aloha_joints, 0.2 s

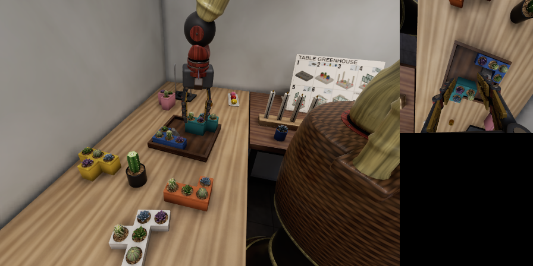R joints -40 11 43 99 -17 24 76, 431 295 134, 13 -5 -99, 34 94 0, 60. Torso joints 365. Base. Camera -100 534 464, 74 -36 -57, -41 -91 4
[-0.699, 0.193, 0.758, 1.725, -0.303, 0.410, 1.324, 0.45, 0.365, 0.000, 0.000, 0.000]

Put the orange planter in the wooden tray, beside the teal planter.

[-0.791, 0.175, 0.747, 1.801, -0.209, 0.356, 1.039, 0.44, 0.365, 0.000, 0.000, 0.000]
